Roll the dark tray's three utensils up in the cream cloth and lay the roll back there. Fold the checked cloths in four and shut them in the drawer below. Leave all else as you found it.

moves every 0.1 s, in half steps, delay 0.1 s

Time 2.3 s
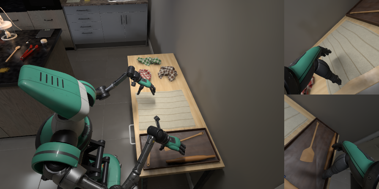C545 R538719366500600500600500502096t515488623i521606624m504606625r487607622l472604602e469703300 L505717478501600501400501497096t515512623i521394624m504394625r487393622l472396602e420727488

hold
R498492499 L498494499
R498478499e494498513 L498478499e494476506
R497460501501500498500e488488523 L498460499501500498500e489452509
R497444501e485474526 L497446501e486438510
R496442501e486468527 L496444501e493438508
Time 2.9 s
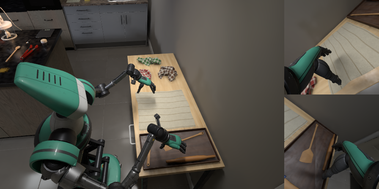C545 R538713366501600500600499502096t515488623i521606624m504606625r487607622l472604602e468702302 L505712477501600501400501497096t515512623i521394624m504394625r487393622l472396602e420723489

R500450500e488466521 L500450500e494442506
R502458501e488466517 L503454499e492446504
R503460499e488466517 L503460499e492448504
R500460500e488466517 L500460500e490448503
R500462500e488466517 L498462499e490450503
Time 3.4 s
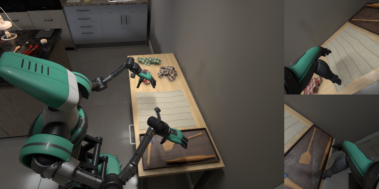C545 R538701366501600500600499502096t515488623i521606624m504606625r487607622l472604602e464693308 L504700477501600501400501497096t515512623i521394624m504394625r487393622l472396602e418708491

R500466500e487470519 L500464500e490450503
R500472500e485474518 L500472500499500502500e487454502
R500488500499500502500e487490519 L502486501e489468502
Le492488504
hold
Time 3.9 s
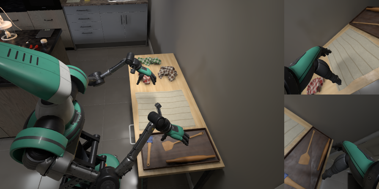C545 R538694366500600500600500502096t515488623i521606624m504606625r487607622l472604602e461686312 L504692478500600501400500497096t515512623i521394624m504394625r487393622l472396602e415696491

hold
hold
hold
B503500500
R500498500 B510500500
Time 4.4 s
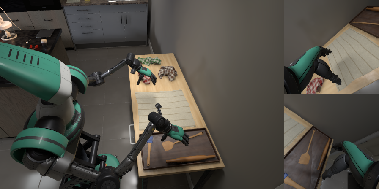C545 R538694366500600500600500502096t515488623i521606624m504606625r487607622l472604602e461687313 L505693478500600501400501497096t515512623i521394624m504394625r487393622l472396602e415696492

B518501500
B526501501
B532502501
B536502501
B537502500
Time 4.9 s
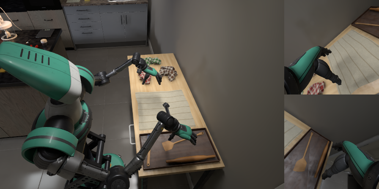C545 R548694367500600500600500502096t515488623i521606624m504606625r487607622l472604602e471687313 L514692478501600501400501497096t515512623i521394624m504394625r487393622l472396602e425696492

B537501500
B535501501
B530501501
B524501501
B516501500
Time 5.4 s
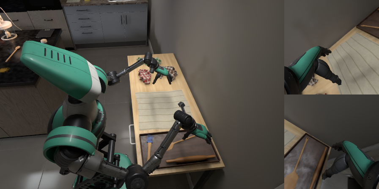C545 R569694368500600500600500502096t515488623i521606624m504606625r487607622l472604602e489687315 L534693480500600501400500497096t515512623i521394624m504394625r487393622l472396602e443696494

B508500500
hold
hold
hold
hold
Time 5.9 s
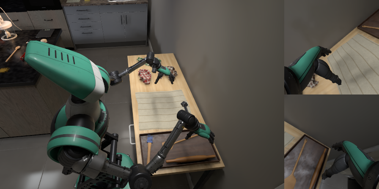C545 R571694368500600500600500502096t515488623i521606624m504606625r487607622l472604602e494687315 L536692480500600501400501497096t515512623i521394624m504394625r487393622l472396602e447696494

hold
R501504496500492500500t500504501i500496501m500496500r500496500l500497502 L505506485500506500500t500496501i500504501m500504500r500505500l500503502
R498506489499484502500t500510501i500490501m500490500r500490500l500493504 L507512468500512500500t500490501i500510501m500510500r500510500l500507504
R498510482497474501500t500511501i500488501m500488500r500488500l500491504 L509518450500520500500t500489501i500512501m500512500r500512500l500509505
R498514480497468503500t500512500i500488500m500488500r500488500l501491504 L513522439500524500500t500488500i500512500m500512500r500512500l501509504
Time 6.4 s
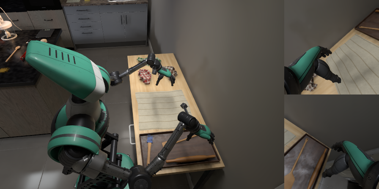C545 R571695368499600500600501508095t515492624i521601625m504602625r488602622l472602604e493687314 L538694477500600501400500501094t515508624i521399625m504398625r488398622l472398604e448696493

R499516478497466503500t500512500i500489500m500488500r500488500l501492503 L515526433500526500500t500488500i500511500m500512500r500512500l501510504
R499516478497464503500t500512500i500489500m500488500r500488500l500491502 L517528434498526499500t500488500i500511500m500512500r500512500l500509502
R500516477497464503500t500503500i500499500m500499500r500494500l500494502 L517528434498528499500t500487500i500512500m500512500r500512500l500511501
R499516478499464504500t500511500i500496500m500498500r500495500l500494501 L515526433498528499500t500488500i500511500m500512500r500512500l500512500
R499516478499466502500t500501500i500498500m500498500r500498500 L515526433500528500500t500489500i500512500m500512500r500512500l500511500
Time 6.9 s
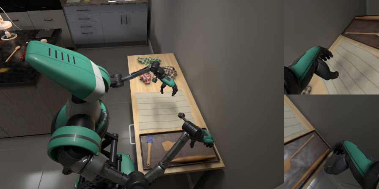C545 R571699361497600495591504540062t515509624i521585626m504586625r488584622l472587609e491688308 L542701459500600500403500526053t515487624i521420626m504419625r488419622l473416609e452699489

R499516478497466501500t500504500i500496500m500495500r500497500l500496500 L515526433500526500500t500491500i500505500m500507500r500505500l500506500
R499516478497466503500i500497500m500495500 L514526435500526500500t500498500i500506500m500505500r500505500l500505500
R499516478497464503500t500510499i500495499m500498499 L514526435498526499500t500497500m500503500r500503500l500504500
R499514478497464503500t500501500i500499500m500498500 L517526434498526499500t500499500i500502500m500501500
R499516478497466503500t500499500 L517526434498526499500t500491498i500505499m500503499
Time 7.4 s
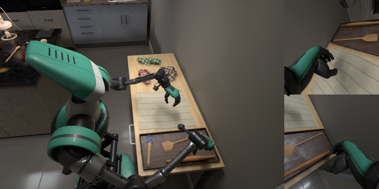C545 R571703356497600492574507567048t515517624i521579625m504581625r488581622l472583609e490687304 L547709442500600500412500548033t515478624i521430626m504430625r488429622l472427609e458701484

R499516478497466503500 L515526433501528498500t500499500i500501500m500501500
R497516478497464503500 L514528435500528500500t500494499i500504499m500502499
R497516478497464503500 L514526435498526499500t500502501i500498500m500500501
R499516478499466504500 L515526433498526499500
R498516480497466503500 L515526433500526500500
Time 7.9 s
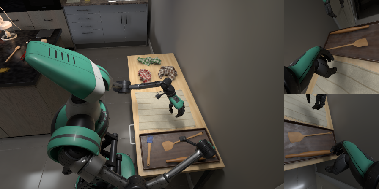C545 R570708350498599488550511586052t515514624i521581626m504580625r488581622l472583609e490686302 L551716425500600500427500568026t515473624i521433625m504431625r488430622l472428609e466702476

R498514480497464503500 L517526434500526500500
R499516478497464503500 L516528436498526499500t500501500
R499516478497466503500 L514528435498528499500
R497516478497466501500 L514526435499528497500
R497516478497464503500 L515526433501526498500
